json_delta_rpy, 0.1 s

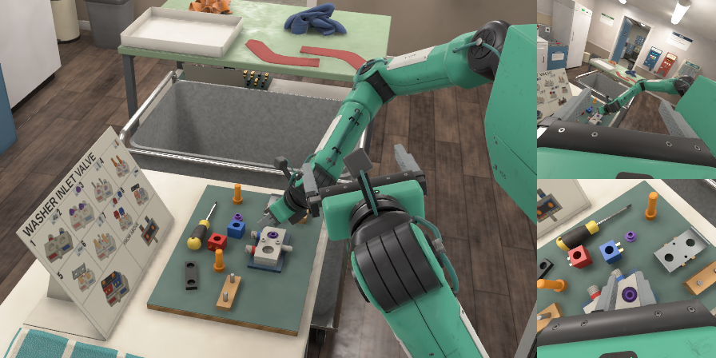R 497 -403 87, 39 -47 -79, -77 -64 0, 30. L 519 124 595, -14 -99 -7, -97 12 21, 110. Base. Camera 786 742 1028, -20 -80 -57, -98 22 4

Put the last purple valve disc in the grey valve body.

{"right": {"position": {"x": 10.7, "y": -18.3, "z": 2.5}, "rotation": {"roll": -0.1, "pitch": -0.2, "yaw": 0.9}}}
